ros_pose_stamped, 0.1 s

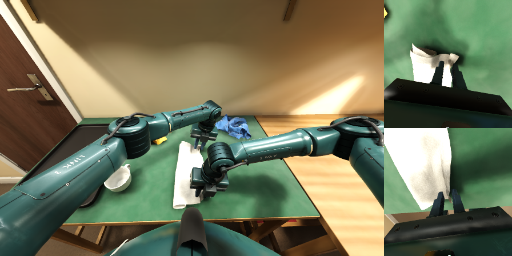R 325 -34 830, -1 18 -98, -1 -98 -18, 20. L 543 -33 836, 0 20 -98, -1 -98 -20, 20. Base. Head 0 40. Camera 114 0 1310, 77 0 -64, 0 -100 0
right_pose: {position: {x: 0.3251, y: -0.0343, z: 0.8303}, orientation: {x: -0.996, y: 0.003, z: 0.004, w: 0.091}}
right_gripper: {position: 0.0200}
left_pose: {position: {x: 0.5430, y: -0.0327, z: 0.8357}, orientation: {x: -0.995, y: 0.004, z: -0.002, w: 0.099}}
left_gripper: {position: 0.0201}
base: {forward: 0.0000, left: 0.0000, turn_left: 0.000}
head: {pan: 0.000, tilt: 0.697}

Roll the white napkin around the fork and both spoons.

right_pose: {position: {x: 0.3250, y: -0.0434, z: 0.8288}, orientation: {x: -0.998, y: 0.000, z: 0.004, w: 0.061}}
left_pose: {position: {x: 0.5432, y: -0.0412, z: 0.8327}, orientation: {x: -0.998, y: 0.003, z: -0.002, w: 0.070}}
base: {forward: -0.0001, left: 0.0000, turn_left: 0.000}
